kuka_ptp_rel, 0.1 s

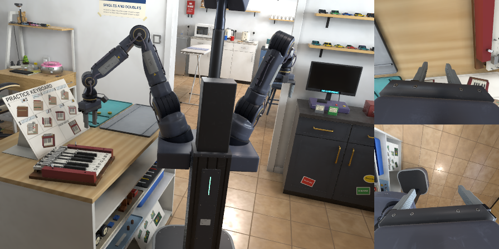R joints 32 -9 2 104 -18 76 -27, 286 -426 1108, 0 0 -100, 0 -100 0, 110. L joints 17 16 -79 109 25 49 133, 93 568 954, 2 1 -100, -86 51 -1, 45. Torso joints 536. Base. Camera -1402 217 1544, 93 -8 -35, -5 -100 8

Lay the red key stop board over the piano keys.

L: PTP_REL {A1 -3.73, A2 0.79, A3 0.50, A4 -0.21, A5 -0.75, A6 -0.41, A7 0.66}
L: GRIP(46.9)
